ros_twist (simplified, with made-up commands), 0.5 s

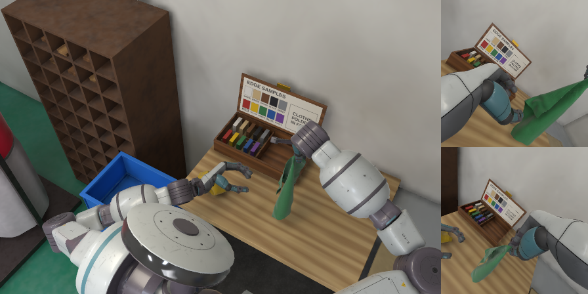R 687 -49 394, 1 0 -100, 97 25 1, 0, tips 20 49 154, 31 61 154, 7 61 154. L 632 119 191, 34 -91 -24, -94 -34 -1, 50, tips 22 -23 153, 30 -94 154, 6 -93 155. Base. Camera -220 -305 1524, 54 34 -77, 52 -85 -1

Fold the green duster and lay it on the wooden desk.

right_twist: {linear: {x: 0.000, y: 0.000, z: 0.000}, angular: {x: 0.00, y: 0.00, z: 0.00}}
right_gripper: {position: 0.000}
right_thumb: {thumb_x: 0.000, thumb_y: 0.000, thumb_z: 0.000}
right_index: {index_x: 0.000, index_y: 0.000, index_z: 0.000}
right_middle: {middle_x: 0.000, middle_y: 0.000, middle_z: 0.000}
left_twist: {linear: {x: -0.001, y: 0.000, z: -0.005}, angular: {x: -0.04, y: 0.00, z: 0.03}}
left_gripper: {position: 0.050}
left_thumb: {thumb_x: 0.000, thumb_y: 0.000, thumb_z: 0.000}
left_index: {index_x: 0.000, index_y: 0.000, index_z: 0.000}
left_middle: {middle_x: 0.000, middle_y: 0.000, middle_z: 0.000}
cmd_vel: {linear: {x: 0.000, y: 0.000}, angular: {z: 0.000}}
